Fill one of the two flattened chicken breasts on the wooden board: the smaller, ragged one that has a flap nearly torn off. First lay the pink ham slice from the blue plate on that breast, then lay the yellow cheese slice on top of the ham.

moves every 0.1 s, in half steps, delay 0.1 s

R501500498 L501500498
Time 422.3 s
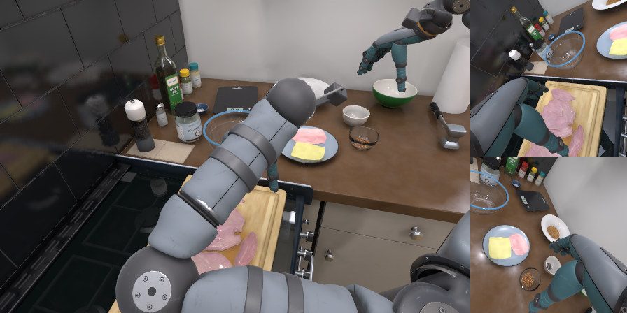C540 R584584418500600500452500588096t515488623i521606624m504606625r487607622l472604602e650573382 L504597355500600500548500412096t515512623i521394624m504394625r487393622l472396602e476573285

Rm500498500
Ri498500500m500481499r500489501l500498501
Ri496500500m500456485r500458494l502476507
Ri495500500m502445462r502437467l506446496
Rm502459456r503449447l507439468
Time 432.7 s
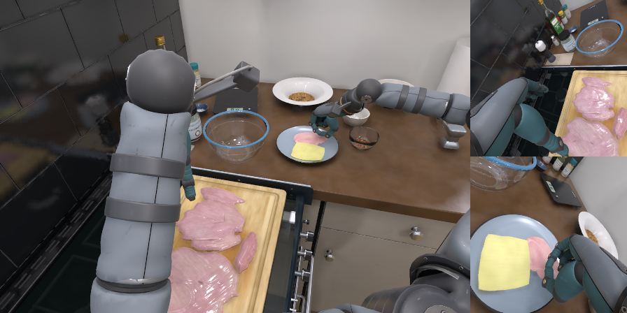C540 R560641439499600502440498580000t517542607i520552608m506545564r490541558l478541552e636596388 L471580337500600500548500412096t515512623i521394624m504394625r487393622l472396602e476576266

R502492499r500501499
Rt501503498i500497498
Rt501502498m500500502r500500501l501500501
Ri500498499
R504494499t500497500i499504500m500499503r500499502
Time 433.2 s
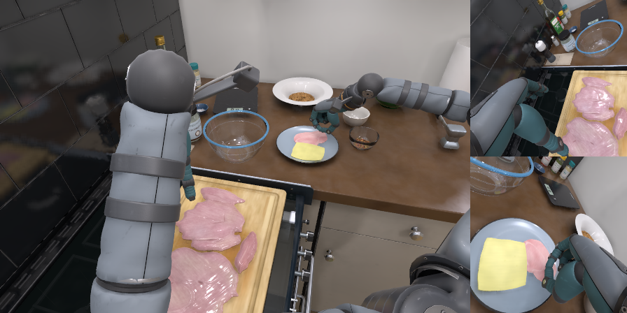C540 R560638439499600502440498580000t517541607i520552608m506545564r490542558l478541552e636595388 L471580337500600500548500412096t515512623i521394624m504394625r487393622l472396602e476576266

R504486499t500488502i498514501m500499505r500499505l500499502
R504480501t499483500i498519500m500499507l501497504
R506476500t500485500i498516500r500500504l501498504
R507470502t500490500m500500504r500500502l500498503
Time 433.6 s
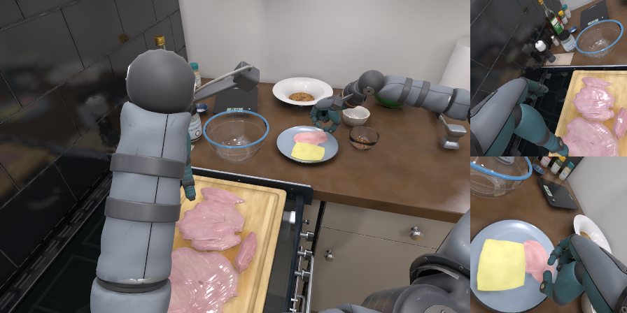C540 R561636439499600502440498580008t517531608i518564608m506543570r490541562l479540555e636594388 L471580337500600500548500412096t515512623i521394624m504394625r487393622l472396602e476576266

R507468502t500496500r500500502l500500502
R506470500
R506474500t500500499i500499499r500500502
R506478500r500499501l500501501
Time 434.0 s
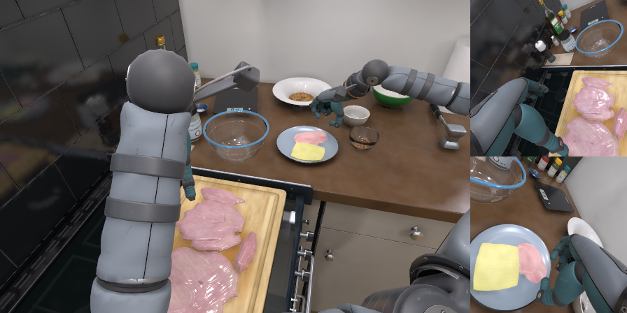C540 R562629440499600502440498580021t517522607i517573608m506543574r490541565l479538558e636591388 L471580337500600500548500412096t515512623i521394624m504394625r487393622l472396602e476576266

R504482501i500499500
R504488501
hold
hold
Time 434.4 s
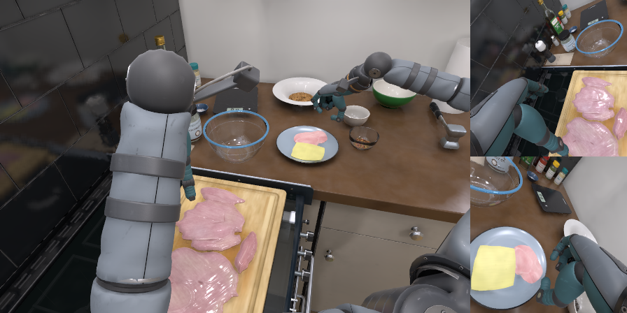C540 R562626441499600502440498580020t517522606i517571608m506543574r490540566l479539559e636590388 L471580337500600500548500412096t515512623i521394624m504394625r487393622l472396602e476576266

hold
R499512498500506500500t500501500i500498500
R497526497500512500500t500504499i501496499m500500498r500500498l500500499
R496536495500518500500t500501500i500499500m500501500r499500500l500499500
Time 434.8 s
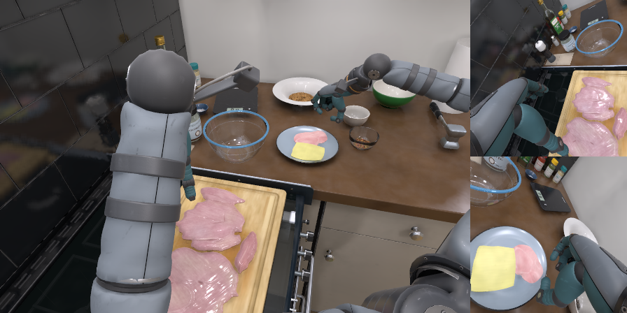C540 R562627441499600502442498582019t517522606i517570608m506543574r490540566l479539559e636590388 L471580337500600500548500412096t515512623i521394624m504394625r487393622l472396602e476576266

R496542495500522500500i500501500m500500501r500500501
R496548495500524500500m500500501r500500501l500500501
R497552497500524500500
R499552496500516500500
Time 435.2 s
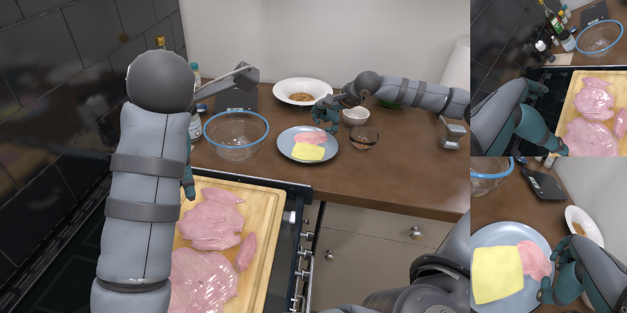C540 R561637440499600501457499590019t517523606i517570608m506543574r490540566l478539560e634594388 L471580337500600500548500412096t515512623i521394624m504394625r487393622l472396602e476576266

R501552498
R501544498
R501530498
R501514498
